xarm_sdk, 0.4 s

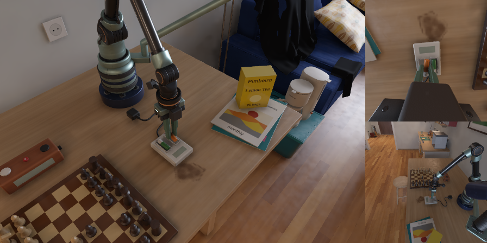R 282 207 73, 1 0 -100, 57 -82 0, 12. Camera 822 240 710, -68 0 -73, 2 100 -1
arm.set_servo_cartesian([281.9, 206.7, 73.2, -180.0, -0.4, 34.5])
arm.set_gripper_position(131)

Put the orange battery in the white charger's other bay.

arm.set_servo_cartesian([263.4, 205.6, 53.1, -180.0, 0.0, 44.9])
arm.set_gripper_position(0)
